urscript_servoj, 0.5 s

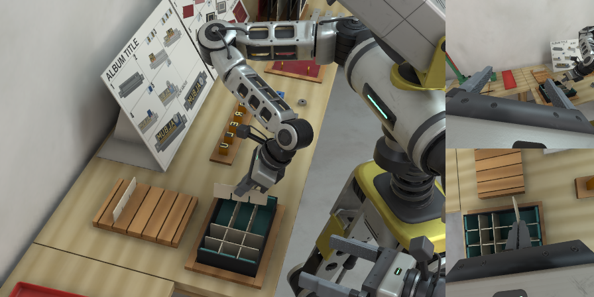R joints 84 28 -111 135 -129 100 140, 328 -124 97, 43 -23 -87, -48 -88 0, 2. L joints 6 29 47 132 -78 88 -40, 356 286 356, 67 -73 -14, -74 -62 -28, 110. Torso joints 450. Base. Camera 687 748 1051, -25 -71 -66, -95 31 4
servoj([1.4717, 0.4818, -1.9365, 2.3587, -2.2583, 1.7416, 2.4461]) # right
rq_move(251) # right
servoj([0.1047, 0.5111, 0.8271, 2.3106, -1.3687, 1.5326, -0.6953]) # left
rq_move(0) # left
set_torso([0.450])
set_base([0.000, 0.000, 0.0000])

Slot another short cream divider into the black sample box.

servoj([1.4303, 0.4256, -1.9096, 2.3533, -2.2188, 1.8191, 2.5709]) # right
rq_move(255) # right
